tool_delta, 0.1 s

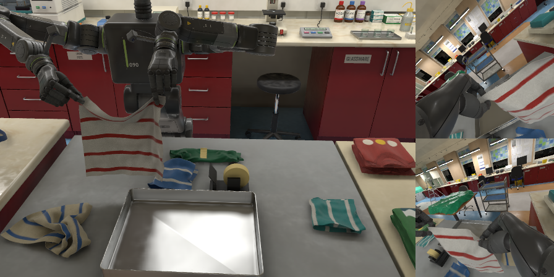R -355 400 894, 79 61 -8, -4 -9 -100, 0, tips 14 39 125, 17 51 126, 6 45 63, -10 43 56, -22 42 51. L -138 399 889, -1 97 -26, 4 26 97, 0, tips 16 -40 123, 17 -54 124, 7 -45 63, -10 -43 56, -22 -42 51. Base. Camera 1520, 0 51 86, 100 0 0

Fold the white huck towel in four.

R500494498t502517494i503486495m500500500r500500500l500500500 L498506498499499500500t501492497i501508497m500500500r500500499l501501501 B500500500
